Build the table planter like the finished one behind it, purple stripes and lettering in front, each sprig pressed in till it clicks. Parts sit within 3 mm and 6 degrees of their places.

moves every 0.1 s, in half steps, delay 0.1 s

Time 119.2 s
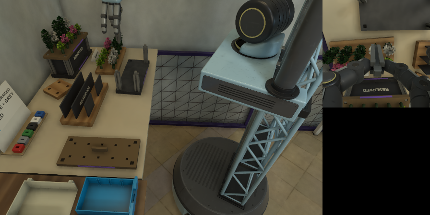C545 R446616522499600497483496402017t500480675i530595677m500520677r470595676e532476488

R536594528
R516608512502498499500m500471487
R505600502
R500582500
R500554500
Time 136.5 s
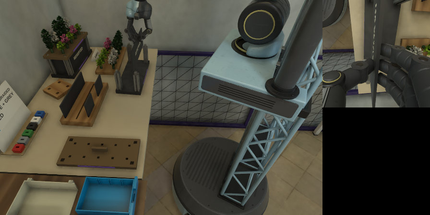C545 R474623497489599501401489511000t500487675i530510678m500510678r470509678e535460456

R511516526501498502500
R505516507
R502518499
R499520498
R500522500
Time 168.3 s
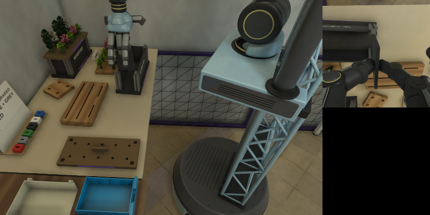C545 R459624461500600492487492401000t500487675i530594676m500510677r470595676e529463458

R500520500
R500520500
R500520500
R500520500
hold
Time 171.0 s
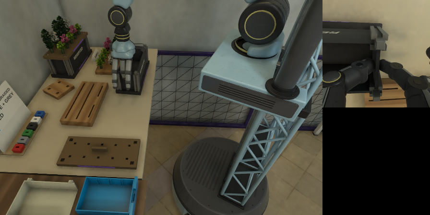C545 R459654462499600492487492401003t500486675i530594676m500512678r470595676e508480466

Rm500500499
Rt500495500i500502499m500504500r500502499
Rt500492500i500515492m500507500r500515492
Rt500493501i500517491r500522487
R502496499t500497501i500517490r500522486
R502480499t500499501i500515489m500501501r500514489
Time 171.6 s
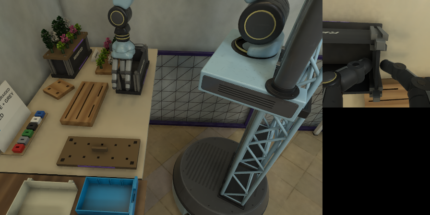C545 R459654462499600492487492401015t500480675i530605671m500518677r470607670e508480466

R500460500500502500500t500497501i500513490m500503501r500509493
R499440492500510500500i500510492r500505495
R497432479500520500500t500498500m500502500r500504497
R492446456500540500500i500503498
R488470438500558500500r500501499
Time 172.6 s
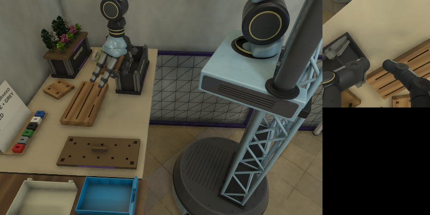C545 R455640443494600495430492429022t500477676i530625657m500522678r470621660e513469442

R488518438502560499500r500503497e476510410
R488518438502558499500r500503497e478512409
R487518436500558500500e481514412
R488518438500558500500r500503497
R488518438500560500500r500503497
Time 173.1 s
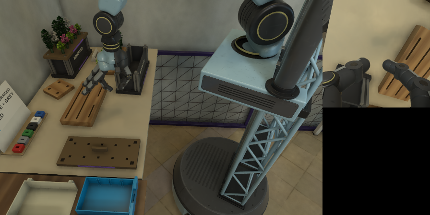C545 R451645426493600499403493477022t500477676i530624657m500522678r470619662e507472420

R487518436500560500500r500503497
R486518434500560500500r500506494
R488520433500562500500
R485520430500566500500
R486520428500568500500
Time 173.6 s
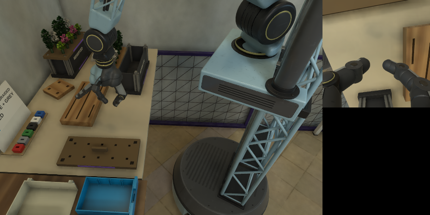C545 R448649409494600502406493533022t500477676i530624657m500522678r470618662e505478396

R485520426500568500500
R486520428500568500500
R484522428500568500500
R486522428500568500500e518552402
R486522428500568500500e520556406
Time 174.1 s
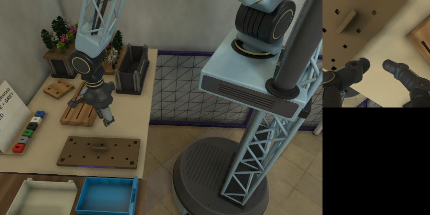C545 R443655390497600506444494583022t500477676i530624657m500522678r470619662e507489369

R486524428500568500500e520556415
R486526434498564501500e514554428
R491528449498550501500e509546446
R494522466500532500500e503534468
R496512486500516500500e501516487
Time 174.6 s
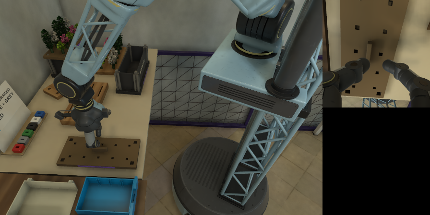C545 R440662372500600506499494600022t500477676i530624657m500522678r470619662e511504348

R499502498
hold
hold
R503518497499498503500
R506536493t500502500m500498500
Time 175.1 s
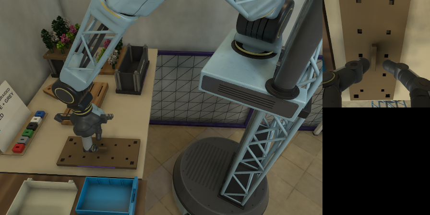C545 R439663370501600506507494600022t500477676i530624657m500522678r470619662e511506346

R505544496498498501500t500505500m500495500
R502536499m500495500
R501520502t500505500m500495500
Rt500505500m500495500
Rt500505500m500495500
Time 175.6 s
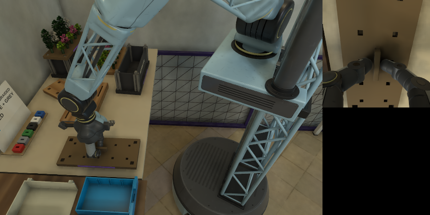C545 R440671369500600505505495600012t500481676i530624657m500517678r470619662e507510347

R501504502m500499500
Rt500505500
Rt500503499m500492497r500505495
Rt500511495i500497503m500478490r500502498
Rt500519490i500493506m500466482r500499501
R501500502t500521489i500491508m500464480r500495504
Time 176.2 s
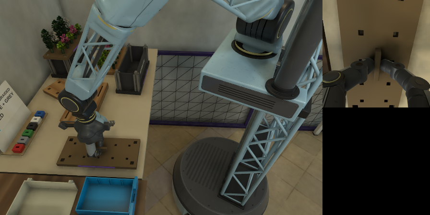C545 R440671369500600505505495600005t500486675i530624658m500514678r470618662e507510347

R501480502i500492506r500494504
R502458504i500492506r500494505
R506438515500494500500i500493505r500494504
R512432532502486499500r500493505
R519434559502474499500e519438540
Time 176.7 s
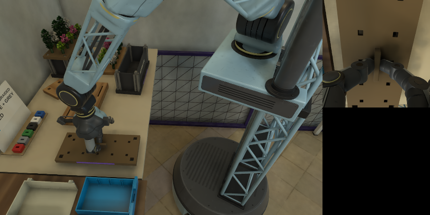C545 R441664370500600505504495600003t500486675i530608670m500513678r470610669e510504349

R529442581500464500500e511432561
R533448595500458500500i500502499r500501499
R533452599500458500500
R533454599502456499500
R533456599502456499500r500499501
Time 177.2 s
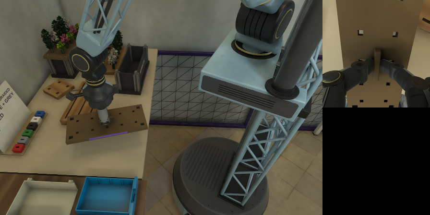C545 R448649391498600505472495596003t500486675i530607671m500513678r470606672e513486366

R534456598502458499500r500496502
R535456600500458500500r500497502
R535456600500458500500r500500499
R533456601502458499500r500499500
R534456598502456499500e527460578
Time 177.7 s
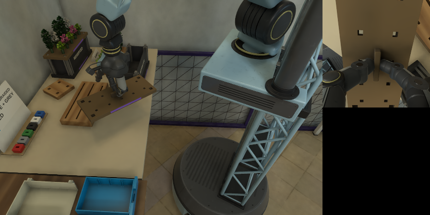C545 R457638418495600504436494577003t500487675i530608670m500513678r470604673e517470392

R534456598502456499500r500495503e531464576
R535456600502458499500e536466576
R533458601502458499500e539470575
R533462599502458499500e536476572
R532470597502458499500e529482566
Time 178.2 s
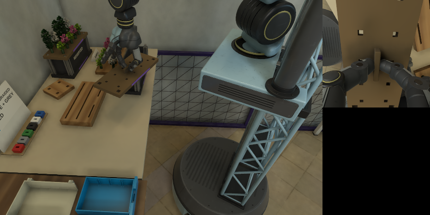C545 R466627444494600502411494545003t500487675i530608670m500513678r470599675e526460414

R530498587500462500500e502498549
R527528578500466500500e472516536
R520548557502476499500e454526529
R509554531502486499500
R502540510
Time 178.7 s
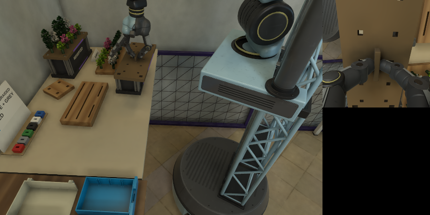C545 R474629465494600500401494514003t500486675i530608670m500513678r470599675e525461427

R501518502
hold
hold
R497498503
R490498522
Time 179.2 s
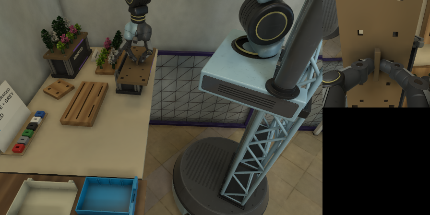C545 R475634467494600501401494512003t500486675i530608670m500513678r470599675e520463430

R484498544
R475498568499500498500
R464496583
R463498590501500497500
R467500584
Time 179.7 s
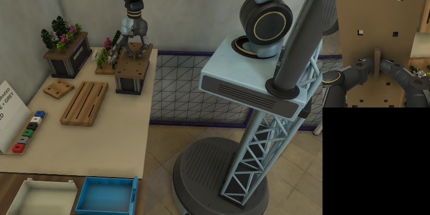C545 R469634480495600501401495512003t500486675i530608670m500513678r470599675e516466436

R476508561
R487516536
R496516515
R497510503
R500506500
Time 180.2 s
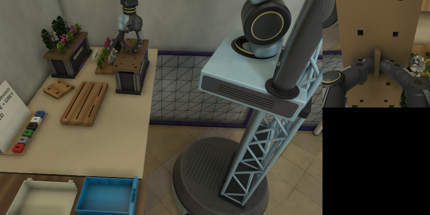C545 R464637494496600501401496512003t500487675i530608670m500513678r470599675e509472444

R502506499e491506495
R502508499e489508496
R499510498e492508501
R500510500e493508505
R501510502e494506507
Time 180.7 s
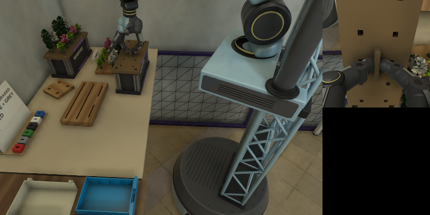C545 R464639494496600501401496512003t500487675i530608670m500513678r470599675e507474444

R502510499e494506507
R500510500e493506505
Re497504503
hold
hold
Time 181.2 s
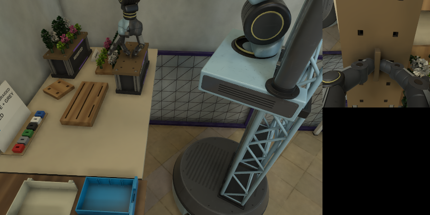C545 R464642494496600501401496512003t500487675i530608670m500513678r470599675e506475445

Rt500511495m500482492
R500498500t500501500m500499500
Rt500499500m500501500
hold
Rt500499499m500500499
Rm500500499
Rt500495500i500501499m500504500r500502499
Rt500490500i500508494m500509500r500513492
Rt500488501i500512490m500510500r500515491
Rt500492501m500507500r500514491
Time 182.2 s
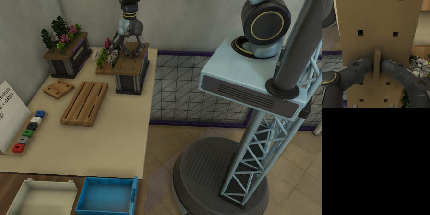C545 R464642494496600501401495512019t500479675i530612668m500521678r470605671e506475445

Rt500495501i500510492m500503500r500511491
R502488499t500497500r500510491
R502468499i500504497r500509492
R486454504502508499500t500495500i500501499m500503500r500510491
R465452509505518498500t500494500m500506500
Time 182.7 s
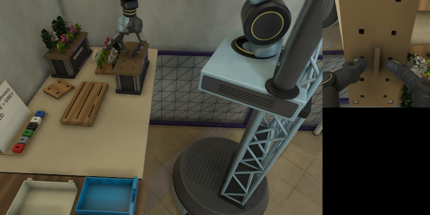C545 R464637494496600501401495512030t500472676i530624658m500526678r470619662e508473444

R437472516511528495500r500505496
R416502522516538493500r500505496
R406526524518542492500e410578434
R406538524518542492500r500501499e416584458
R411540526518542492500r500501499e423584484
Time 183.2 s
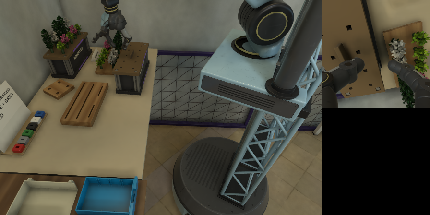C545 R444635500503599513409497542041t500467676i530624657m500531678r470624658e496482429

R410542529518542490500e426588500
R406546526516542491500e430594515
R408548525515542489500e435602531
R424544525513536490500e445596535
R444538518508526494500
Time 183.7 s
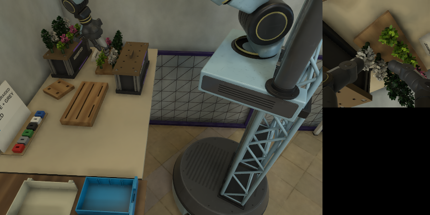C545 R420647507521595523432498573042t500466676i530624657m500531678r470623658e477507430

R469526509505516498500
R488512503
hold
hold
hold
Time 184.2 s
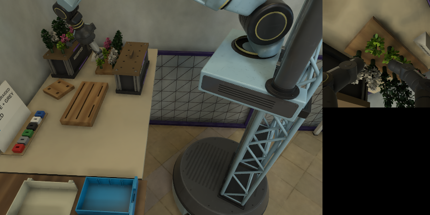C545 R415651509526594524440497580042t500466676i530624657m500531678r470623658e470519433

hold
R497524499
R497548499498500501500t500501500m500498500
R499558498t500505500m500495500
R500546500t500508500
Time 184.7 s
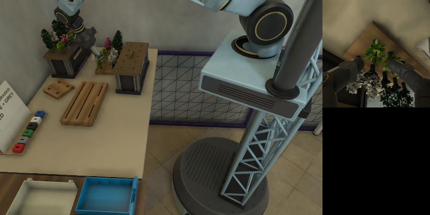C545 R414658509525594523439497580041t500467676i530624657m500531678r470623658e469522434

R502526499t500505500m500495500
Rt500505500m500495500
R500500500t500502499m500494498r500501499
Rt500509497i500495504m500485495r500498502
Rt500515494i500493506m500476490r500494505
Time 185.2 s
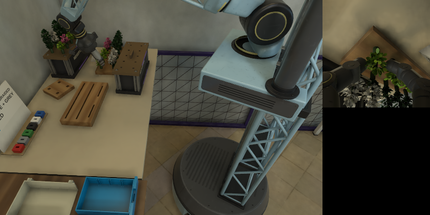C545 R414663509525594523439497579031t500472676i530624657m500526678r470623659e467526435

Rt500516494i500493506m500475490r500491507
R500494500t500517495i500492506m500475491r500491507
R503476501t500516495i500492506m500477491r500494505
R505452502i500492506r500497502
R513426505i500492505
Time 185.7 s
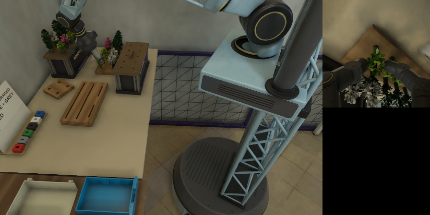C545 R414660509525594523439497579023t500475675i530613667m500522677r470610669e468525435

R525408507i500492505r500498501
R537400510i500494504r500497502
R551402512i500493504r500497502
R568414516499502498500i500495503r500496502e545426489
R583430520501504497500i500498501r500499501e545430489
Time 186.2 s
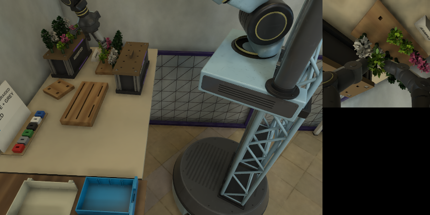C545 R424635511524594523439496579022t500476675i530602673m500522677r470606671e477506433

R596452519501504497500i500498501m500478492r500499500e546436495
R604470522499504498500i500499500r500499501e545442502
R609486524499504498500r500502499
R611494524499504498500i500498500
R610500522499504498500i500497501
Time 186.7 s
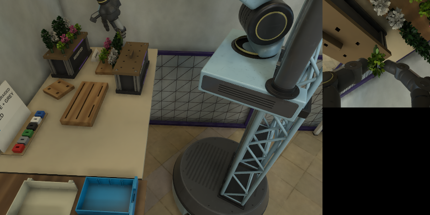C545 R451626517525594522442497581022t500476675i530599674m500521677r470604673e490488433

R605502522500506500500i500496502m500479492
R587508519
R563512514501502497500
R531510506
hold
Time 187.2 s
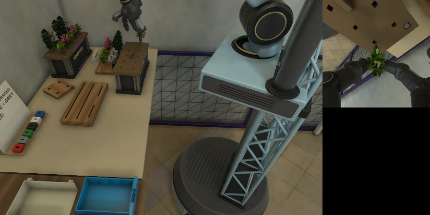C545 R474628521527594521445497583022t500476675i530595676m500522677r470606672e498481436

R500500500
hold
R499502498t500513495m500478491
R492506492505500496500
R488512488508500494500
R492514491
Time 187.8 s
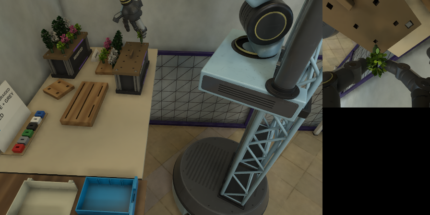C545 R473628521528593522445497583026t500475675i530595676m500524678r470606672e496482435

R503510501
R510508507t500515494m500475490
R506510504
R500512500
R499516498
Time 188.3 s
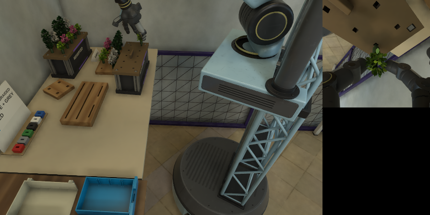C545 R473631520529592525445495583028t500473675i530595676m500525678r470606672e494484433

R500522500
R499524498
R499516498
R499512498
R497504499
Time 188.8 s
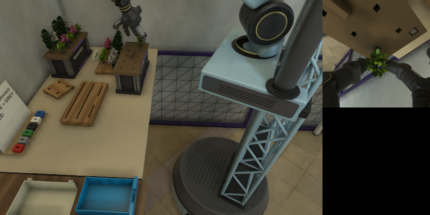C545 R473635520529592525445495583028t500474674i530595676m500525677r470606672e492486434

R497494499
R500494500
hold
hold
hold
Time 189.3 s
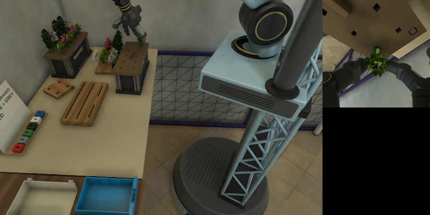C545 R473634520529592525444495583028t500473675i530595676m500525678r470606672e492486434

hold
R500500500t500512496m500480493r500501499
R500504500t500504499m500493498r500501500
Rt500499500m500500501
Rm500501500r500501499
Rt500499500
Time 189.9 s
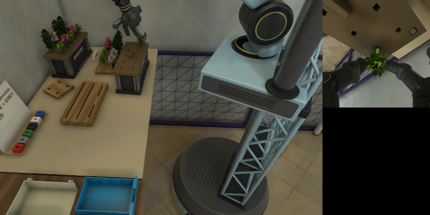C545 R473634520529592525444495583031t500472675i530595676m500527678r470605672e492486434

Rm500501500
R500500500t500497500m500502500
R500484500t500497500m500503500
R498464501t500497500
R487450501i500512493r500508495
R470450502498500501500i500517491m500502500r500513491
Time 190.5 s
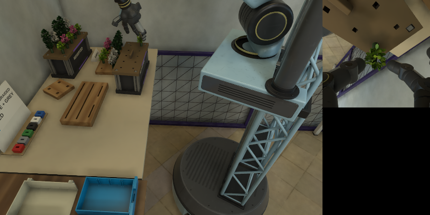C545 R473629520529592525445495583038t500468675i530595676m500530678r470606671e494484433

R443474503495498504500t500499501i500523485r500512491
R419506505494498507500t500499501i500516489r500508494
R407532506494498507500t500499501i500512491r500505496
R406544504493498510500i500507494r500505496
R408548503493496510500t500499500i500505496r500505496
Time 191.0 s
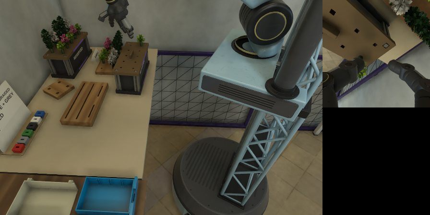C545 R454629521525595521443496582041t500467676i530621660m500532678r470619662e492486436

R410548504493496510500r500505495
R410550504493496510500e462556528
R410548504494498511500r500504496
R412550504494498511500
R415550505493496510500
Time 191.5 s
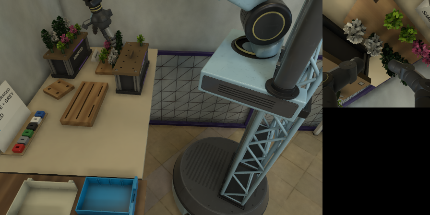C545 R429641522517597516442497581042t500466676i530625657m500532678r470621661e482501444

R430548504495496509500
R451540504
R476524500498500505500r500505496
R492508501
hold
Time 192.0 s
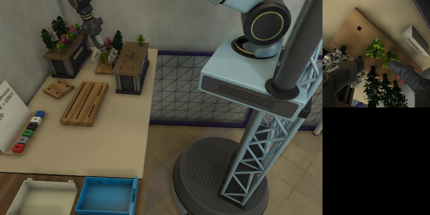C545 R415651522513598513440497580042t500466676i530625657m500532678r470623659e475514450

Rr500501499
hold
R500512500
R499528498
R499540498500498500500
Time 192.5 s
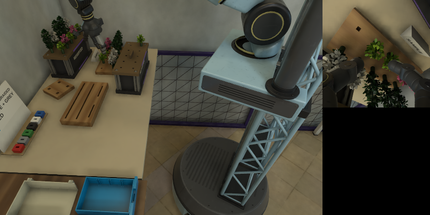C545 R415653523512598513440497580042t500466676i530625657m500532678r470625656e475514451

R499542498t500501500m500499500
R502536499t500504500m500495500
R502532499t500508500
R500518500t500505500m500495500
R500506500t500505500m500495500
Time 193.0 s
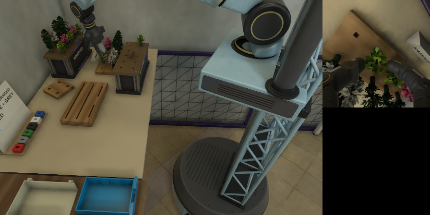C545 R416663522512598513440497580034t500470676i530625657m500528678r470625656e473520453

Rt500501500m500497499r500499501
Rt500508498i500497502m500487496r500496504
Rt500514495i500494505m500478492r500493506
Rt500517494i500492506m500475490r500492507
R500498500i500492506r500490508
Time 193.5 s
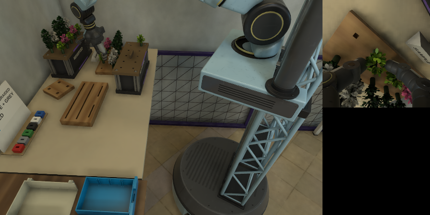C545 R416663522512598513440497580028t500473675i530621660m500524677r470619662e473521453

R500482500t500517494i500492506m500476490r500492506
R500462500i500492505m500477491
R507436497i500492505r500495503
R518418490i500492505
R533412481502502499500i500492505r500497502
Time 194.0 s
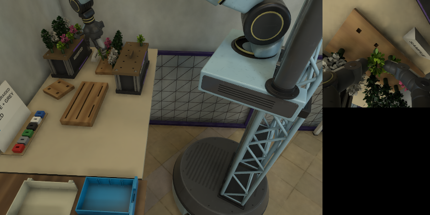C545 R416653522512598513440496580022t500476675i530608669m500522677r470609670e475515451

R550416474i500492505r500495503
R566428467500502500500i500491504
R575440463499504498500e550422460
R582448458499504498500i500494502r500497501e550428459
R582456453e552430460
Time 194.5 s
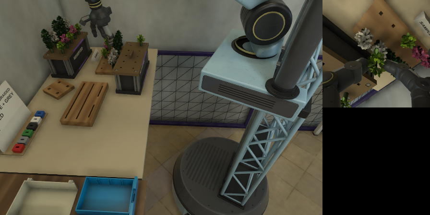C545 R432634514511598514441495581022t500476675i530596675m500521677r470603673e487494443

R587458455499504498500i500499501r500497501e556434464
R588458457r500495502
R587460455499504498500
R587464453r500495502
R587484455498504496500
